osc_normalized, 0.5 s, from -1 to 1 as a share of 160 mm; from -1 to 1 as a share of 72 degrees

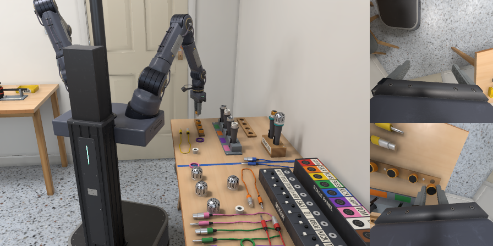R 427 -332 68, 0 0 -100, 76 65 0, 25. L 337 428 287, 0 0 -100, 0 100 0, 110. Base. Camera -1307 -731 734, 89 24 -38, 27 -96 0

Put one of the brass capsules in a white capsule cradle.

[-0.284, -0.444, 0.455, 0.000, 0.000, 0.000, 0.75, 0.000, 0.000, 0.000, 0.000, 0.000, 0.000, -1.00, 0.000, 0.000, 0.000]
